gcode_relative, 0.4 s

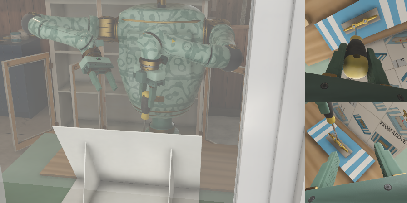R 435 -141 292, 55 52 -65, 79 -58 20, 60. L 483 12 262, -3 -9 -100, 62 78 -9, 32. Base. Camera 1629 221 681, -93 -15 -34, -16 99 0

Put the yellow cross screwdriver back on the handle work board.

T2 G91 G1 X2.4 Y-11.4 Z-4.5 A0.3 B7.2 C38.2 S22.9
